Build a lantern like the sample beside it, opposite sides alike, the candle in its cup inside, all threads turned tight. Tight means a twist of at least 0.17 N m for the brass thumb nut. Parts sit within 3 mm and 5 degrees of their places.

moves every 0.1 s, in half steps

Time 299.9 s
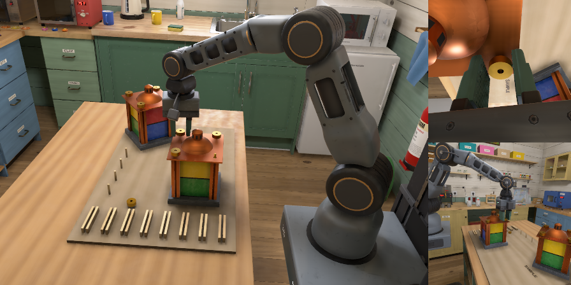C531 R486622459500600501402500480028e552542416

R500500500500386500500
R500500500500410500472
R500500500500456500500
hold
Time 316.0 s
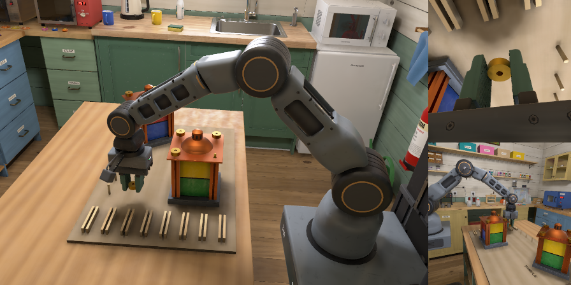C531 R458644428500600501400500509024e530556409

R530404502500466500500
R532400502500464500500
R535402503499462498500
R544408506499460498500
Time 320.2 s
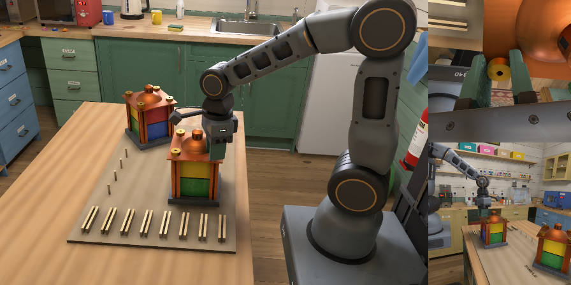C531 R510622433500600501484499599024e576532399

R502500499500616500500
R502500499500616500500
R502500499500616500500
R502500499500614500500
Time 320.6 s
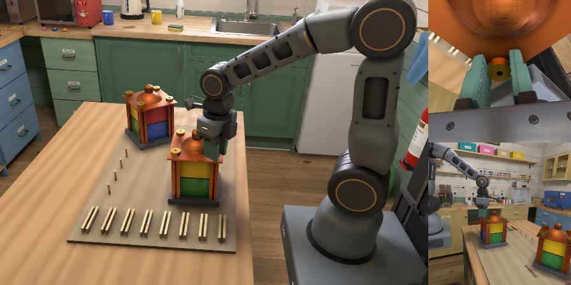C531 R510622433500600501566500575024e576532399

R502500499500614500500
R502500499500616500500
R502500499500616500500
R502500499500616500500
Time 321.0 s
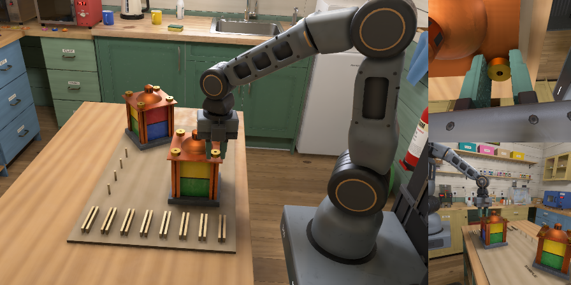C531 R510622434500600501600500498024e576532399

R502500499500616500500
R502500499500616500500
R500500500500616500500
R500500500500618500500
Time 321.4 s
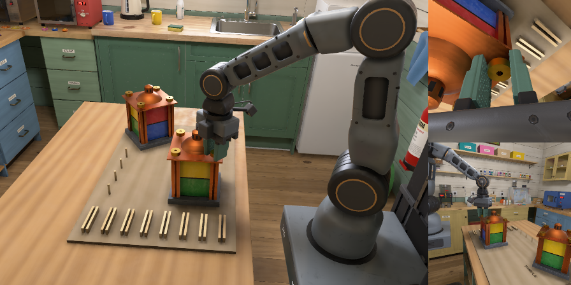C531 R510622433500600501562501421024e576532399

R500500500500616500500
R500500500500616500500
R500500500500606500500
R500500500500568500500
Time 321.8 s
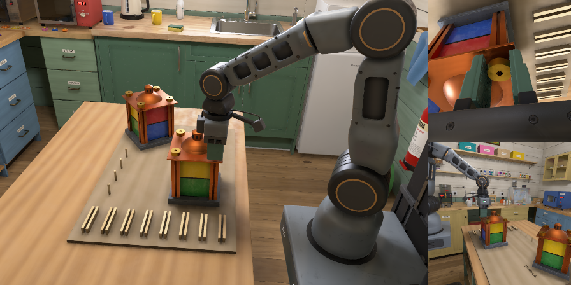C531 R510622433500600501486501401024e576532399

hold
R500500500500504500500
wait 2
R500500500500500500510
R500500500500500500504
hold
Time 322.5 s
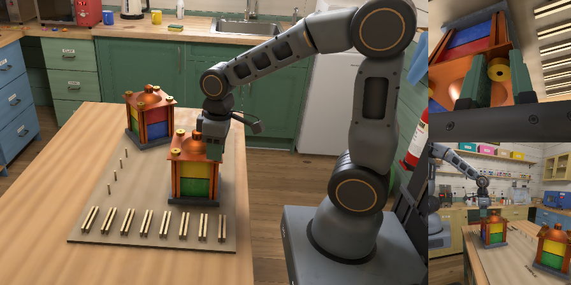C531 R510622433500600501481501402024e576532399

hold
hold
hold
R500500500500492500500
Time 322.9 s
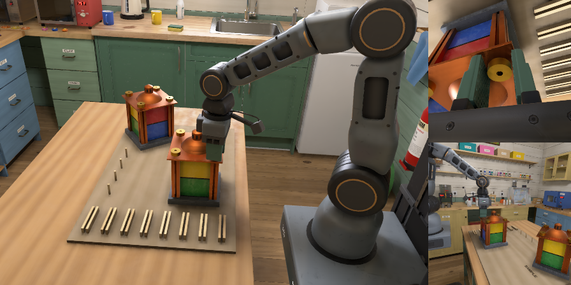C531 R510622433500600501482501402028e576532399

R500498500500452500500
R500496500500408500500
R500496500500388500500
R500500500500384500500
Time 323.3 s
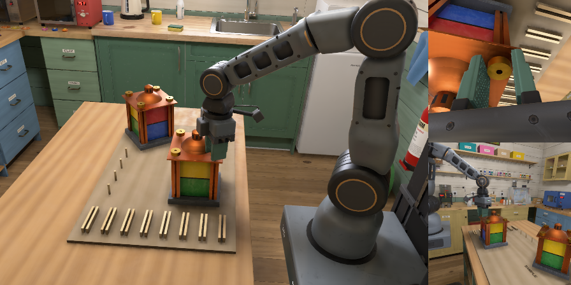C531 R510622433500600501548501412028e576532399

R500500500500384500500
R500500500500384500500
R500500500500386500500
R500500500500384500500
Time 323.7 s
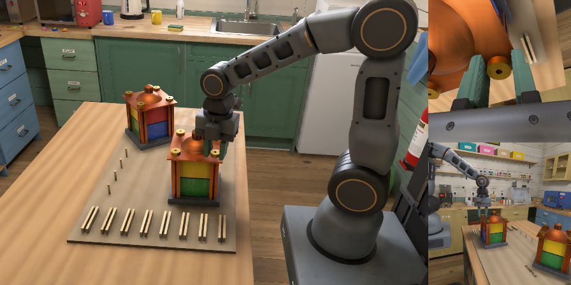C531 R510622433500600501598501481028e576532399

R500500500500386500500
R500500500500384500500
R500500500500384500500
R500500500500382500500
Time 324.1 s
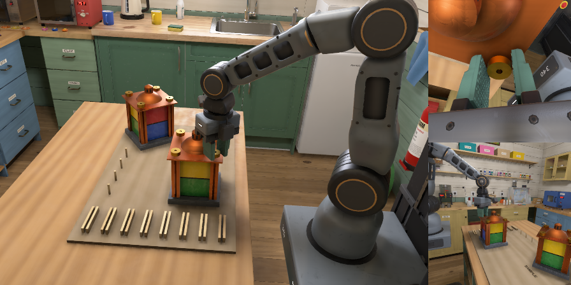C531 R510622433499600501577500564028e576532399

R500500500500384500500
R500500500500386500500
R500500500500384500500
R500500500502384499500
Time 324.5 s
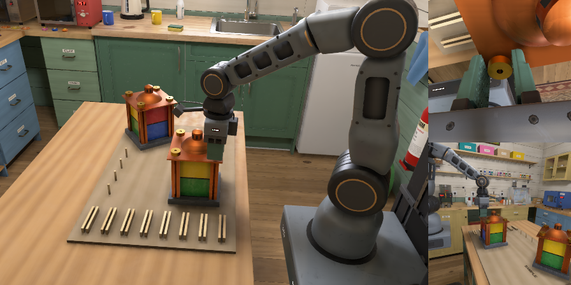C531 R510622433499600501500499600028e576532399

R500500500502384499500
R500500500500384500500
R500500500500384500500
R500500500500384500500
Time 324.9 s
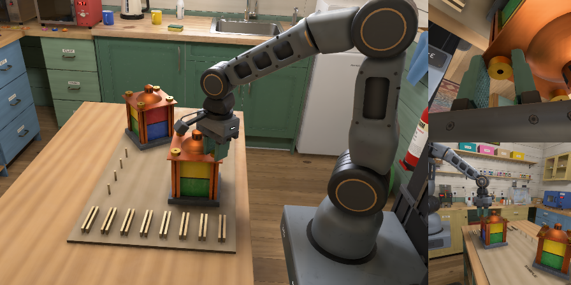C531 R510622433499600501423499563028e576532399

R500500500500384500500
R501500502500384500500
R500500500500384500500
R500500500500386500500
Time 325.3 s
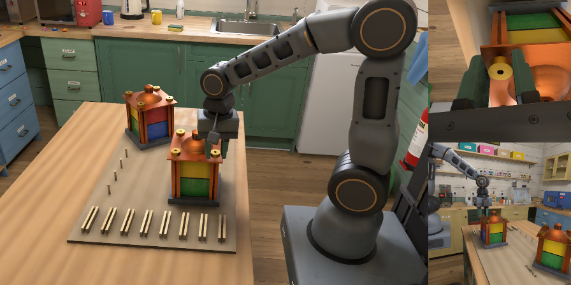C531 R510622433500600500402500480028e576532399

R500500500500386500500
R500500500500392500472
R500500500500434500500
hold
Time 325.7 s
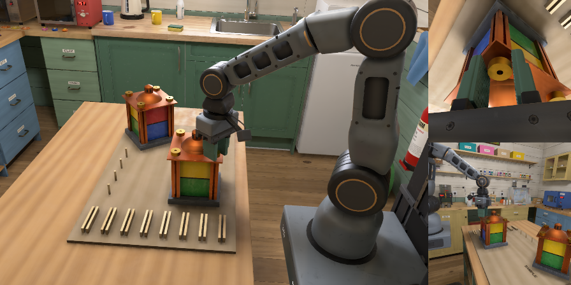C531 R510622433500600500432500427028e576532399

hold
hold
hold
R500498500500508500500
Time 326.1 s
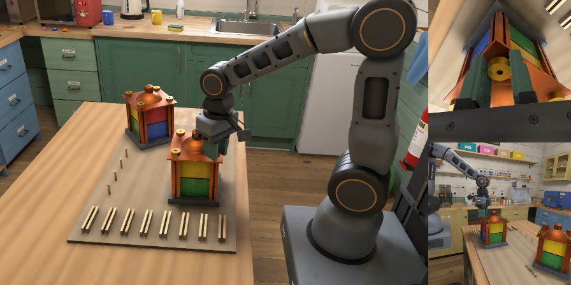C531 R510622433500600500431500427024e576532399

R500500500500548500500
R500500500500592500500
R500500500500612500500
R500500500500616500500
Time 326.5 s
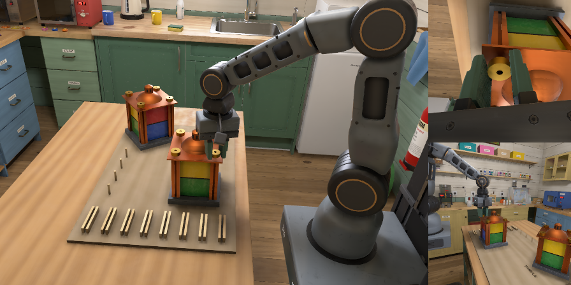C531 R510622433500600500401500487024e576532399

R501500502500616500500
R501500502500616500500
R501500502500616500500
R503500501500614500500
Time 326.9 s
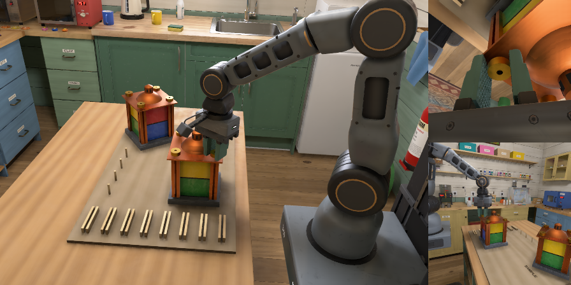C531 R510622433499600501427499568024e576532399

R503500501500614500500
R502500499500616500500
R502500499499616498500
R502500499499616498500
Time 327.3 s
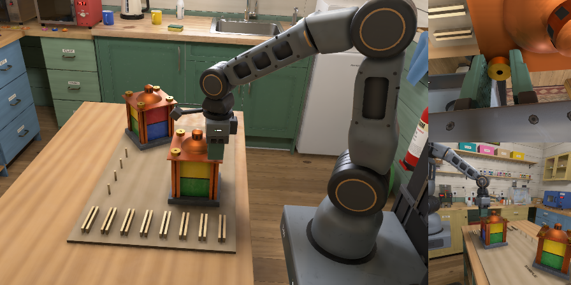C531 R510622433500600501506499600024e576532399

R502500499500616500500
R502500499500616500500
R502500499500614500500
R502500499500616500500
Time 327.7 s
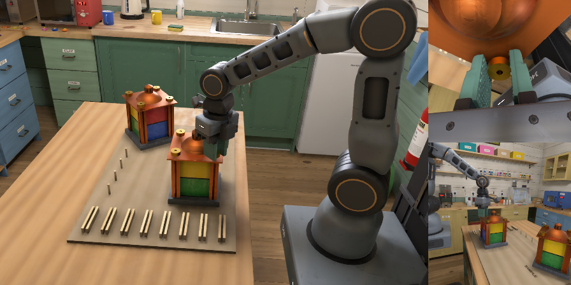C531 R510622434500600501581500559024e576532399

R502500499498616501500
R502500499498614501500
R502500499500616500500
R502500499500616500500
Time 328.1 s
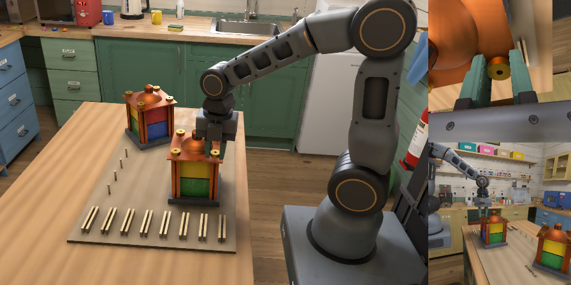C531 R510622434500600501597501475024e576532399

R502500499500614500500
R500500500500616500500
R500500500500616500500
R500500500500614500500
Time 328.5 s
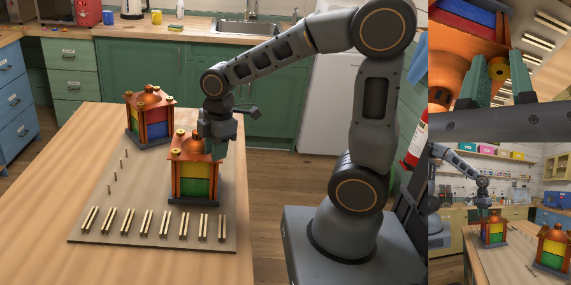C531 R510622433500600501542501409024e576532399

R500500500500616500500
R500500500500606500500
R500500500500566500500
R500498500500524500500
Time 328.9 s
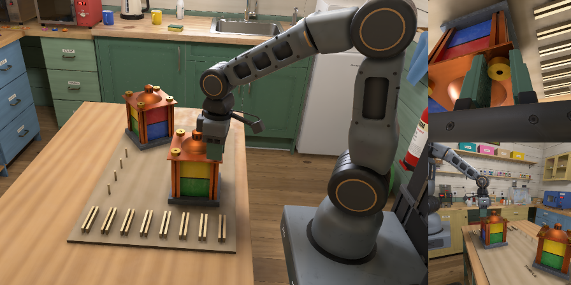C531 R510622433500600501482501402024e576532399

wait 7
R500496500500500500510
R500496500500500500504
hold
hold
hold
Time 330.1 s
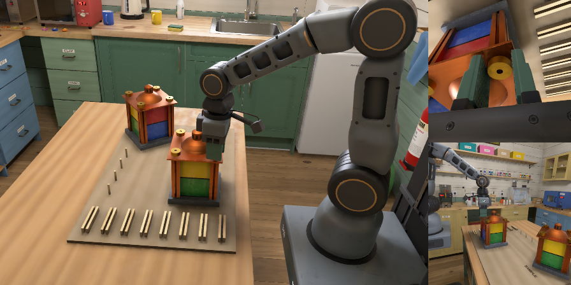C531 R510622433500600501481501402028e576532399

hold
R500500500500474500500
R500500500500428500500
R500500500500396500500
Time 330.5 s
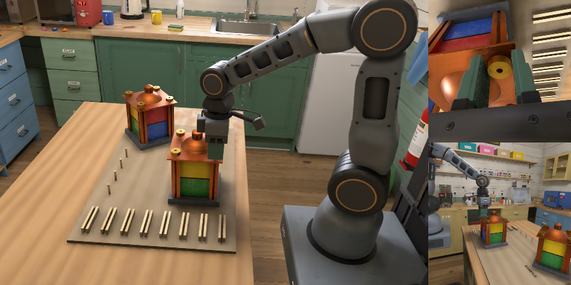C531 R510622433500600501507501400028e576532399

R500500500500386500500
R500500500500384500500
R500498500500384500500
R500500500500384500500
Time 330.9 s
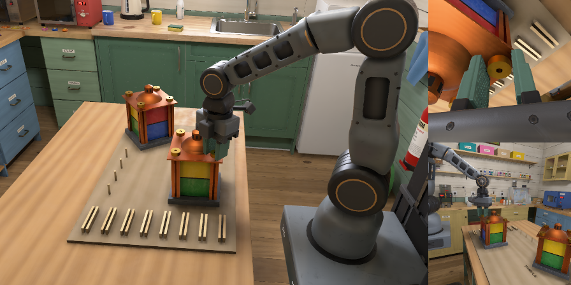C531 R510622433500600501581501441028e576532399

R500500500500384500500
R500500500500386500500
R500500500500386500500
R500500500500384500500
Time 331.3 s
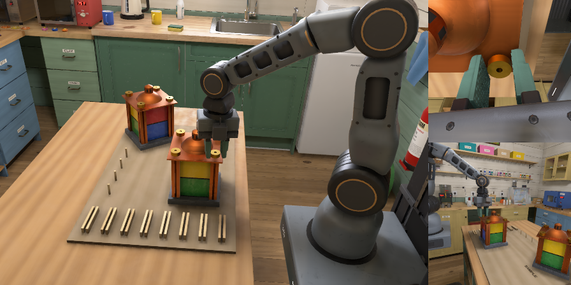C531 R510622433499600501597500524028e576532399

R500500500500382500500
R500500500500386500500
R500500500500386500500
R500500500500384500500
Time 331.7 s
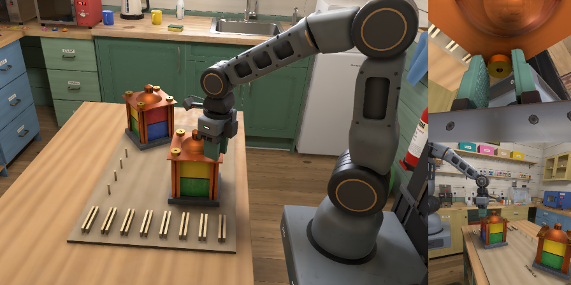C531 R510622433499600501542500591028e576532399

R500500500502384499500
R500500500502384499500
R500500500500384500500
R500500500500384500500
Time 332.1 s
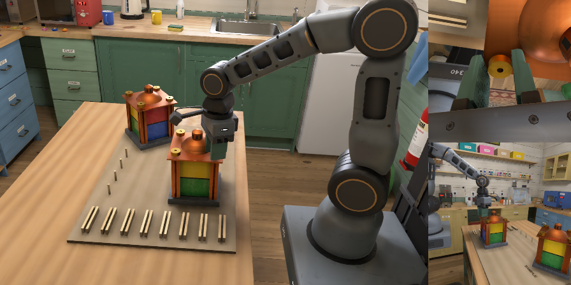C531 R510622433500600501457499590028e576532399

R500500500500384500500
R500500500500386500500
R500500500500384500500
R500498500500384500500
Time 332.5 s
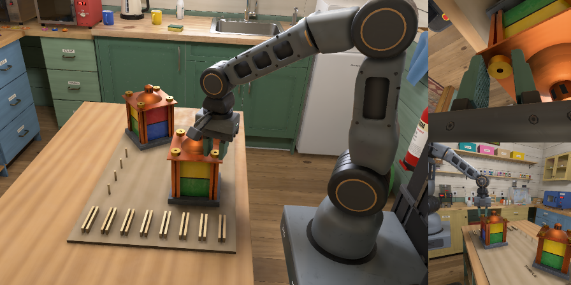C531 R510622433500600501403500524028e576532399

R500498500500384500500
R500500500500386500500
R500500500500384500500
R500500500500410500472
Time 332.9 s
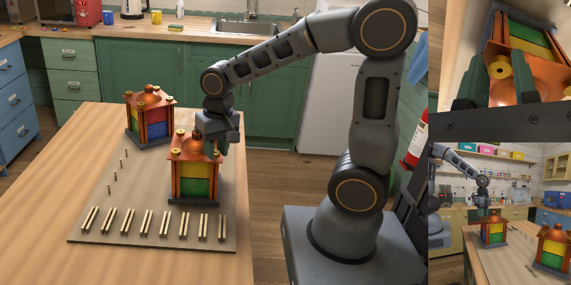C531 R510622433500600501420500440028e576532399

R500500500500458500500
hold
hold
hold
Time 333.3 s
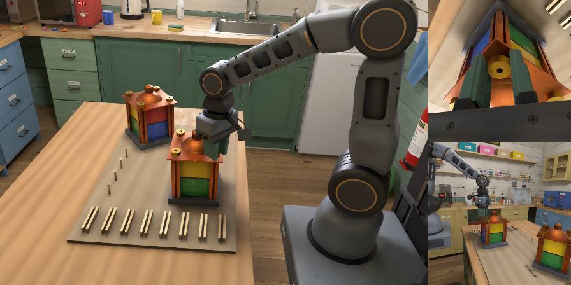C531 R510622433500600501432501426024e576532399

hold
R500500500501526502500
R500500500500574500500
R500500500500606500500
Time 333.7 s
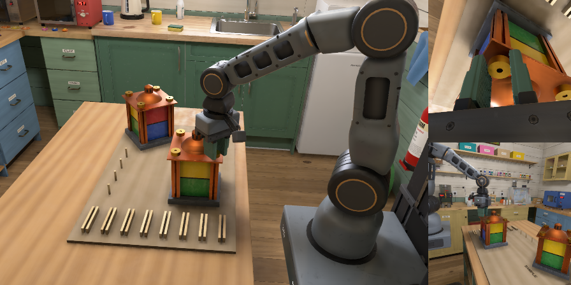C531 R510622433500600501416500446024e576532399

R500500500500614500500
R501500502500616500500
R501500502500618500500
R501500502500614500500
